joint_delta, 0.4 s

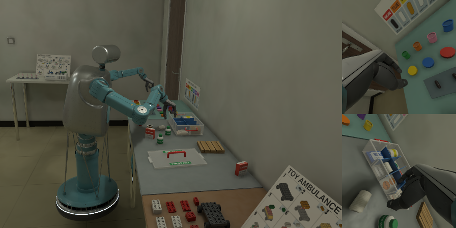R joints 75 33 -57 109 40 -88 36, 582 -135 889, 7 -13 -99, 94 35 2, 42, tips 15 8 124, 15 86 126, 6 43 74. L joints 62 75 -34 60 79 -62 -10, 544 656 892, 1 0 -100, -98 -21 -1, 12, tips 15 -28 124, 15 -66 126, 6 -43 74. Torso joints 201. Base. Camera 162 -1910 1482, 22 93 -30, 98 -21 7

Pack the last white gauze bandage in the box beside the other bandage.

R461522451615475497504499t500500500i500500500m500500501 L500499500500499500500499t500500500i500500500m500500500 B500500500
